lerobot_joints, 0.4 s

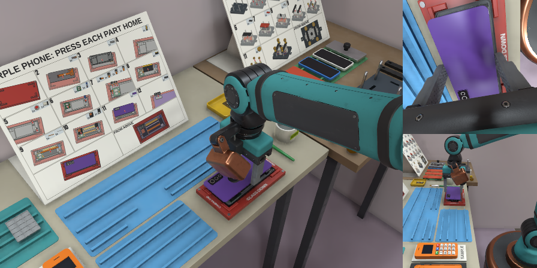R joints 33 -11 123 0 67 -102, 448 -253 32, 1 0 -100, -93 36 -1, 71. Camera 264 336 702, 32 -66 -68, -90 -44 0
{"j1.pos": 33.2, "j2.pos": -10.6, "j3.pos": 123.0, "j4.pos": 0.1, "j5.pos": 67.2, "j6.pos": -102.0, "grip.pos": 64}

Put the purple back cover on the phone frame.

{"j1.pos": 33.8, "j2.pos": -11.0, "j3.pos": 123.6, "j4.pos": -0.2, "j5.pos": 67.0, "j6.pos": -102.5, "grip.pos": 62}
